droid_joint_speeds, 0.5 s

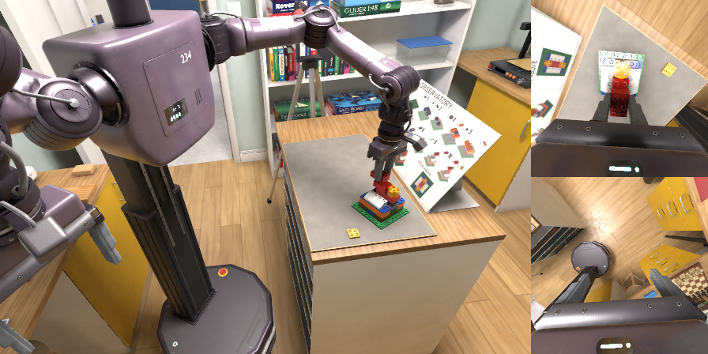R joints 30 137 -17 129 -77 43 115, 284 -418 1248, 0 0 -100, 0 -100 0, 110. L joints 91 43 -111 73 -70 6 -91, 555 311 966, 0 0 -100, -54 -84 0, 31. Torso joints 850. Base. Camera 595 -483 1557, -39 68 -62, 90 44 -8

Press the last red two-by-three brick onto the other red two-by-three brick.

[0.00, 0.00, 0.00, 0.00, 0.00, 0.00, 0.00, 0.00, -0.02, -0.02, 0.00, -0.03, 0.02, 0.00, -0.01, 0.84, 0.000, 0.000, 0.000, 0.000]
